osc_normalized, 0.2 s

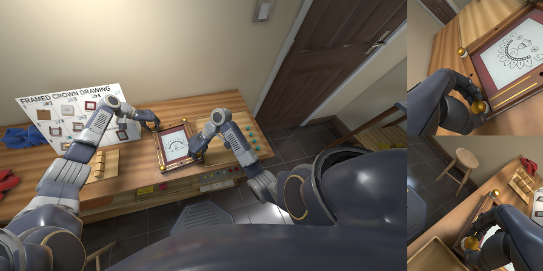R 380 -55 856, 0 0 -100, -26 96 0, 20, tips 15 28 124, 25 62 126, 6 63 126, -10 40 66, -21 39 60. L 595 159 855, 0 0 -100, -16 99 0, 18, tips 16 -30 125, 24 -63 126, 6 -63 125, -9 -41 58, -21 -40 52. Base. Head -13 57. Camera 104 -16 1467, 52 -12 -84, -22 -97 0

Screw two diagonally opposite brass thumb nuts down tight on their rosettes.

[-0.002, 0.005, 0.006, 0.000, 0.005, -0.615, 0.92, 0.004, 0.038, -0.006, 0.002, -0.014, -0.005, 0.000, -0.019, -0.010, 0.000, 0.001, -0.013, 0.003, -0.001, -0.017, -0.012, -0.004, -0.001, 0.004, 0.011, 0.597, 0.51, 0.000, 0.019, 0.000, -0.002, -0.016, 0.000, 0.000, -0.021, -0.001, 0.000, 0.000, 0.000, 0.000, 0.000, 0.000, 0.000, 0.000, 0.000, 0.000, 0.000]
